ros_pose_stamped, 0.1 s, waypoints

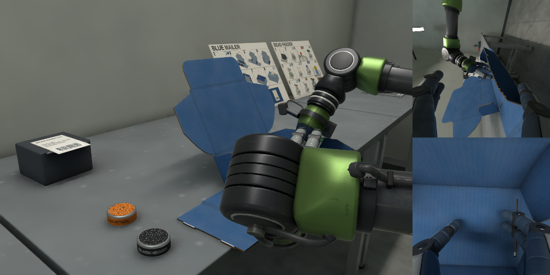R 550 -110 22, 32 0 -95, 13 -99 4, 70, tips 0 -44 146, 12 43 147, -12 43 147. L 434 103 95, 24 -97 -7, -1 7 -100, 126, tips 0 75 146, 12 -74 147, -12 -74 146. Base. Camera 238 573 317, 61 -73 -30, -77 -64 1
right_pose: {position: {x: 0.5504, y: -0.1104, z: 0.0220}, orientation: {x: 0.985, y: 0.068, z: 0.161, w: 0.009}}
right_gripper: {position: 0.0697}
right_thumb: {thumb_x: 0.0000, thumb_y: -0.0441, thumb_z: 0.1458}
right_index: {index_x: 0.0115, index_y: 0.0427, index_z: 0.1465}
right_middle: {middle_x: -0.0115, middle_y: 0.0426, middle_z: 0.1466}
left_pose: {position: {x: 0.4342, y: 0.1032, z: 0.0947}, orientation: {x: -0.086, y: 0.726, z: -0.677, w: 0.083}}
left_gripper: {position: 0.1261}
left_thumb: {thumb_x: 0.0000, thumb_y: 0.0753, thumb_z: 0.1456}
left_index: {index_x: 0.0115, index_y: -0.0741, index_z: 0.1465}
left_middle: {middle_x: -0.0115, middle_y: -0.0737, middle_z: 0.1465}
base: {forward: 0.0000, left: 0.0000, turn_left: 0.000}

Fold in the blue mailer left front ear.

right_pose: {position: {x: 0.5488, y: -0.1103, z: 0.0061}, orientation: {x: 0.984, y: 0.072, z: 0.161, w: 0.009}}
right_gripper: {position: 0.0738}
right_thumb: {thumb_x: 0.0000, thumb_y: -0.0487, thumb_z: 0.1465}
right_index: {index_x: 0.0115, index_y: 0.0425, index_z: 0.1465}
right_middle: {middle_x: -0.0115, middle_y: 0.0418, middle_z: 0.1481}
left_pose: {position: {x: 0.5027, y: 0.0582, z: 0.1117}, orientation: {x: -0.038, y: 0.729, z: -0.682, w: 0.038}}
left_thumb: {thumb_x: 0.0000, thumb_y: 0.0755, thumb_z: 0.1455}
left_middle: {middle_x: -0.0115, middle_y: -0.0725, middle_z: 0.1474}
base: {forward: -0.0002, left: 0.0000, turn_left: 0.000}
